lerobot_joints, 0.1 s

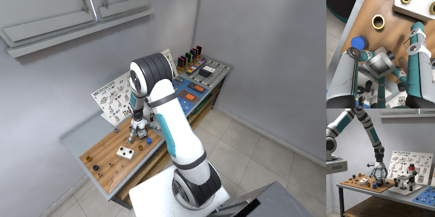R joints -5 39 114 0 27 1, 530 41 83, 0 0 -100, 100 6 0, 56, tips 0 -37 146, 99 -32 140, 19 30 145, -19 30 145, -100 -33 140. Torso joints 721. Base. Camera 12 150 904, 58 -31 -75, -48 -88 0
{"j1.pos": -4.8, "j2.pos": 39.0, "j3.pos": 113.9, "j4.pos": 0.4, "j5.pos": 27.2, "j6.pos": 0.7, "grip.pos": 36, "thumb_x.pos": 0.0, "thumb_y.pos": -37.0, "thumb_z.pos": 145.9, "index_x.pos": 99.1, "index_y.pos": -32.3, "index_z.pos": 140.4, "middle_x.pos": 19.0, "middle_y.pos": 30.4, "middle_z.pos": 145.1, "ring_x.pos": -18.6, "ring_y.pos": 30.4, "ring_z.pos": 145.4, "little_x.pos": -99.9, "little_y.pos": -32.6, "little_z.pos": 140.0, "t1.pos": 720.7, "forward.pos": 0.0, "left.pos": 0.0, "turn_left.pos": 0.0}

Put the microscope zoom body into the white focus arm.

{"j1.pos": -4.7, "j2.pos": 38.6, "j3.pos": 114.0, "j4.pos": 0.4, "j5.pos": 27.5, "j6.pos": 0.7, "grip.pos": 26, "thumb_x.pos": 0.0, "thumb_y.pos": -6.2, "thumb_z.pos": 130.2, "index_x.pos": 97.1, "index_y.pos": -32.0, "index_z.pos": 141.1, "middle_x.pos": 12.0, "middle_y.pos": 4.4, "middle_z.pos": 134.1, "ring_x.pos": -12.5, "ring_y.pos": 4.4, "ring_z.pos": 134.4, "little_x.pos": -99.6, "little_y.pos": -32.2, "little_z.pos": 139.7, "t1.pos": 720.9, "forward.pos": 0.2, "left.pos": 0.0, "turn_left.pos": 0.0}
